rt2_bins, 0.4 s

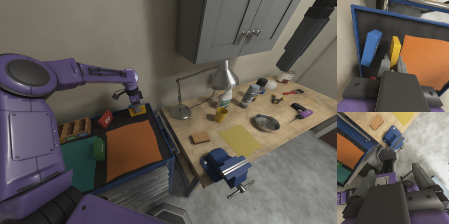R 384 -182 1444, 0 0 -100, 0 -100 0, 94. L 562 335 1049, 0 0 -100, -80 -60 0, 18. Base. Head 15 45. Camera 130 22 1523, 68 18 -71, 26 -97 0

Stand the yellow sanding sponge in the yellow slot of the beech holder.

0 128 128 128 128 128 128 0 103 166 155 127 124 170 255 128 128 128 128 128
